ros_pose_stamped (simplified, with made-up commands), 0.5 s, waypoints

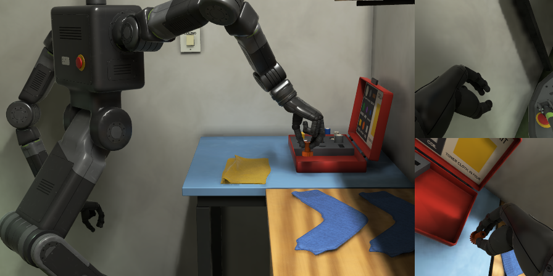R 333 -547 895, 1 -1 -100, 67 -74 1, 8, tips 14 32 124, 24 56 126, 6 56 125, -10 40 59, -21 40 54. L 71 254 488, 28 5 -96, -95 -16 -28, 16, tips 15 -31 124, 23 -62 125, 7 -63 125, -10 -40 66, -21 -39 59. Base. Camera -880 -1613 1274, 61 76 -22, 78 -63 -2
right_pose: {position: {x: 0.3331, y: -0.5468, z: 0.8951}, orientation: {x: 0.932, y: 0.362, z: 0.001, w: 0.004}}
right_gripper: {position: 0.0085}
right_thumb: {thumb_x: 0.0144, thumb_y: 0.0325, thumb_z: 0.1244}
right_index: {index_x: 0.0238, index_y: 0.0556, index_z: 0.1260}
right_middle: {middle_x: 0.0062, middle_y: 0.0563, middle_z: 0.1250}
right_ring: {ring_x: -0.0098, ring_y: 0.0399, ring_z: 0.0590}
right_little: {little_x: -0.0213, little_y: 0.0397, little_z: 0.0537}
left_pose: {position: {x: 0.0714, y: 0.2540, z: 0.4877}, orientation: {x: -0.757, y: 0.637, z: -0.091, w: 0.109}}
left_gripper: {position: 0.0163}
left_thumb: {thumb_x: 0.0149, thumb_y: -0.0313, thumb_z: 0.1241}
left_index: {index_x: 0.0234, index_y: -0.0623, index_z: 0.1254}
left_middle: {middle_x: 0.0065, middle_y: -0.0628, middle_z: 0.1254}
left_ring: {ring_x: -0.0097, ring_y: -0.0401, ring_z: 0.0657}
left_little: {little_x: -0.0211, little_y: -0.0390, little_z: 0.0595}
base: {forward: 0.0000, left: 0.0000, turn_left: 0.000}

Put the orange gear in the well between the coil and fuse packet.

right_pose: {position: {x: 0.3916, y: -0.4894, z: 0.9017}, orientation: {x: 0.920, y: 0.393, z: 0.001, w: 0.002}}
right_gripper: {position: 0.0000}
right_thumb: {thumb_x: 0.0157, thumb_y: 0.0412, thumb_z: 0.1223}
right_index: {index_x: 0.0227, index_y: 0.0501, index_z: 0.1239}
right_middle: {middle_x: 0.0060, middle_y: 0.0533, middle_z: 0.1236}
right_ring: {ring_x: -0.0098, ring_y: 0.0409, ring_z: 0.0574}
right_little: {little_x: -0.0213, little_y: 0.0406, little_z: 0.0520}
left_pose: {position: {x: 0.0715, y: 0.2538, z: 0.4878}, orientation: {x: -0.757, y: 0.637, z: -0.091, w: 0.109}}
left_gripper: {position: 0.0167}
left_thumb: {thumb_x: 0.0154, thumb_y: -0.0312, thumb_z: 0.1249}
left_index: {index_x: 0.0234, index_y: -0.0624, index_z: 0.1246}
left_middle: {middle_x: 0.0065, middle_y: -0.0634, middle_z: 0.1258}
left_ring: {ring_x: -0.0098, ring_y: -0.0401, ring_z: 0.0655}
left_little: {little_x: -0.0216, little_y: -0.0389, little_z: 0.0595}
